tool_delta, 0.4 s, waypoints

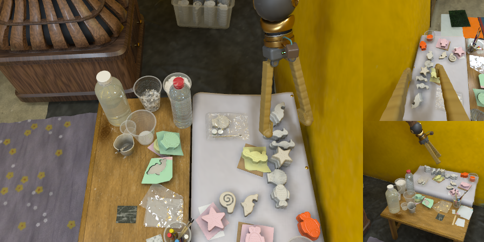R 227 791 458, 15 84 -53, -96 0 -29, 90. Camera 958, -5 85 52, 100 6 0

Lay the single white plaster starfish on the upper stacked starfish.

done
